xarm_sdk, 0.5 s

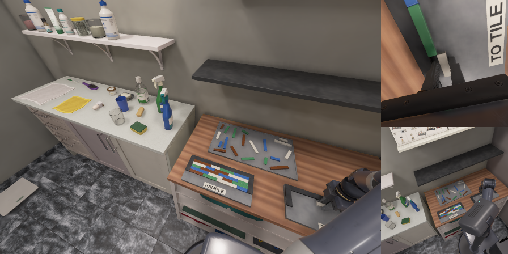R 462 -270 847, 0 0 -100, -100 -3 0, 22. Base. Camera 17 186 1535, 67 29 -68, 40 -92 0
arm.set_servo_cartesian([462.1, -270.5, 847.3, 179.7, 0.1, -88.4])
arm.set_gripper_position(169)
base.move(0.0, 0.0, 0.0)

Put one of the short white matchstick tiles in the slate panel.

arm.set_servo_cartesian([433.8, -269.2, 858.6, 179.7, 0.0, -88.4])
base.move(0.0, -0.1, 0.0)
